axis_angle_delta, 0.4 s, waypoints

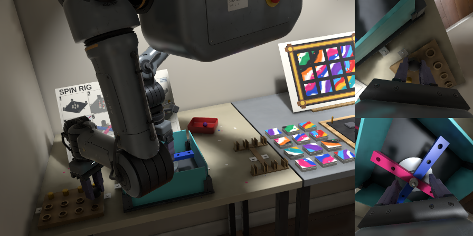R 288 27 77, 0 0 -100, -95 -33 0, 76. L 329 244 33, 0 0 -100, -34 94 0, 31. Base. Camera -539 500 645, 75 -51 -42, -60 -79 -11

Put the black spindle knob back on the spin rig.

right position: -0.9 -1.8 3.9; rotation: -0.31 0.79 0.52 0.1
left position: -0.2 -1.1 7.0; rotation: 0.01 0.00 1.00 5.4; gripper: 0.0
